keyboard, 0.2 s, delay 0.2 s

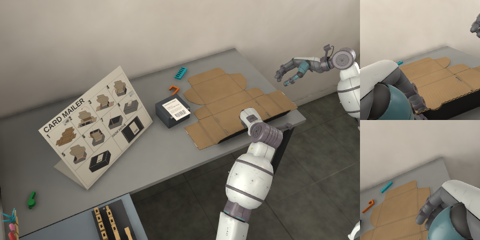R 462 925 1064, -75 55 -37, -26 28 93, 46, tips 21 25 153, 30 91 155, 6 91 154. L 304 1023 873, 15 92 37, 45 27 -85, 0, tips 22 -47 152, 30 -64 154, 6 -65 154. Base. Camera 1081, 0 75 66, 100 0 0

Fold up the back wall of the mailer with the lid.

R> a3 f2 w13 k5 e4 j2 L> d4 s8
